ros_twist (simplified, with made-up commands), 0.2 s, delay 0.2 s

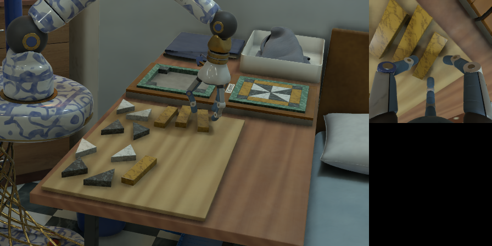R 564 96 54, -8 -1 -100, 98 19 -8, 59, tips 0 -37 147, 32 19 147, -33 19 147. Base. Camera 831 -1498 723, -19 90 -40, 97 24 7

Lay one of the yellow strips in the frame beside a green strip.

twist: {linear: {x: 0.001, y: -0.001, z: -0.059}, angular: {x: 0.00, y: 0.00, z: 0.03}}
gripper: {position: 0.059}
thumb: {thumb_x: 0.000, thumb_y: 0.000, thumb_z: 0.000}
index: {index_x: 0.000, index_y: 0.000, index_z: 0.000}
middle: {middle_x: 0.000, middle_y: 0.000, middle_z: 0.000}
cmd_vel: {linear: {x: 0.000, y: 0.000}, angular: {z: 0.00}}
